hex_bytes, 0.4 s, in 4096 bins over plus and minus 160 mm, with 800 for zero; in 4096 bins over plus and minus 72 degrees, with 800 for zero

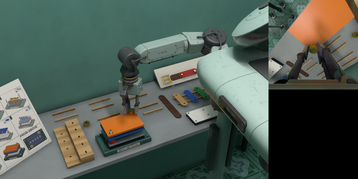R -52 874 1130, -1 100 0, -93 -1 36, 27. Base. Camera 1774, -3 57 82, 100 5 0

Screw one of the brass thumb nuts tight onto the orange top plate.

80C8068017FF807D57D1A800800800
